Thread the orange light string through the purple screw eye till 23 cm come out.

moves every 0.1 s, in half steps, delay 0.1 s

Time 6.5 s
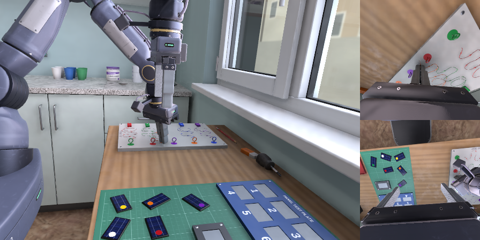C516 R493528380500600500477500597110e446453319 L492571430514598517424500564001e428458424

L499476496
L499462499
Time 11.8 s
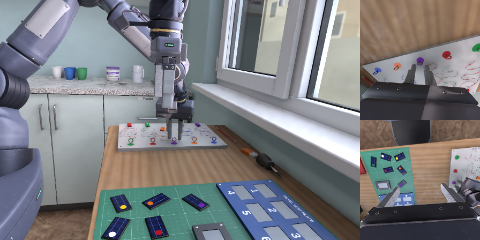C516 R493528380500600500477500597110e446453319 L501568434503597523401500513022e438462419

L492480494483482500500
L495486483483480500500
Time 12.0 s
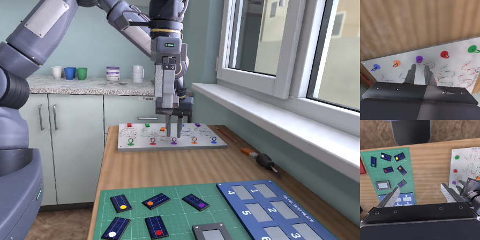C516 R493528380500600500477500597110e446453319 L500566434502598517400501506022e436462421

L499494473483482500500
L501498469482482501500
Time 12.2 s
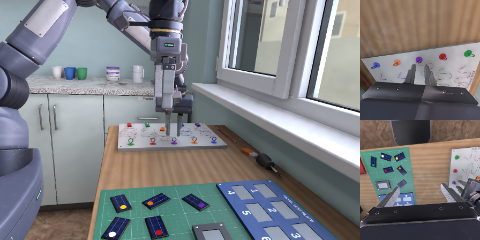C516 R493528380500600500477500597110e446453319 L500565432501600510400501498022e435462422

L501498472484484501500
L502498476489488500500
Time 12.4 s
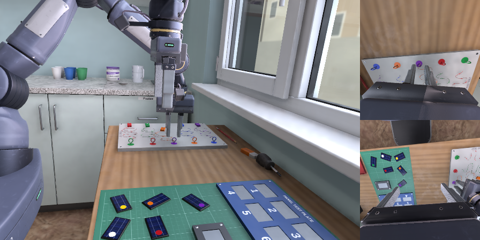C516 R493528380500600500477500597110e446453319 L500565429500600505400500493022e435462423

L500498483492492500500
L499500490
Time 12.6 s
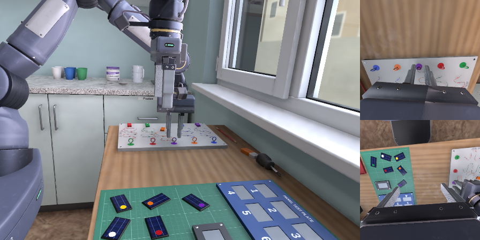C516 R493528380500600500477500597110e446453319 L500565427500600501401500489022e435462423

L497500494
hold
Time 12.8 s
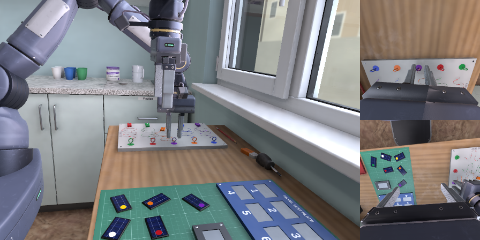C516 R493528380500600500477500597110e446453319 L500565427500600500401500488022e435462423

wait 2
L499500499500498500500
L499504499
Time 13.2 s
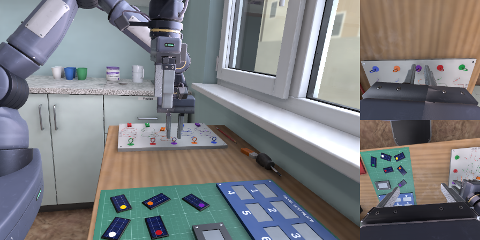C516 R493528380500600500477500597110e446453319 L500565426500600500401500488022e435462423

L497512500
L497516500
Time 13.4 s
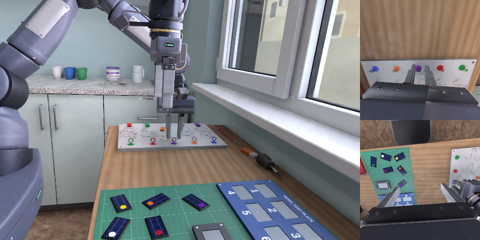C516 R493528380500600500477500597110e446453319 L500566426500600500401500487022e436463423

L499516499
L500514497
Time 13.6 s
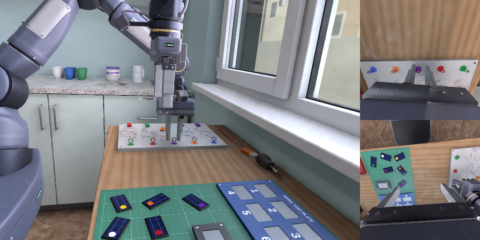C516 R493528380500600500477500597110e446453319 L500568427500600500401500487022e437463423

L499510499
L499506499
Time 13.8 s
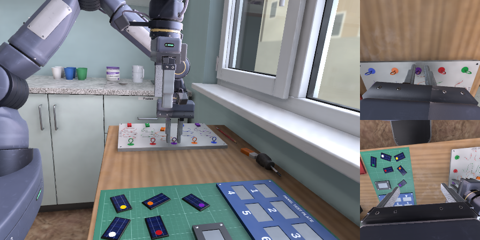C516 R493528380500600500477500597110e446453319 L500570426500600500401500487022e437464424

hold
hold
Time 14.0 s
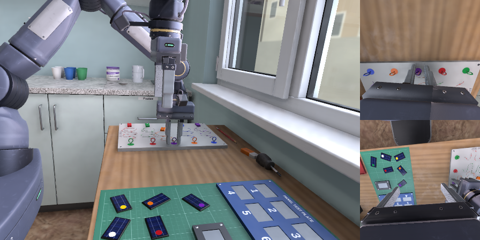C516 R493528380500600500477500597110e446453319 L500571427500600500401500487022e438464424

L499498499500500500478
hold
hold
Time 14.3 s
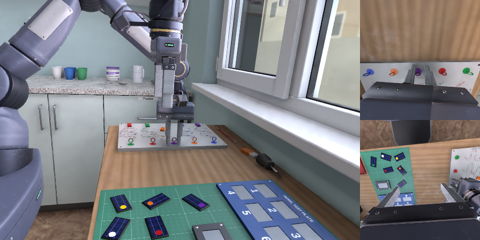C516 R493528380500600500477500597110e446453319 L500571427500600500401500487022e438464424

hold
hold
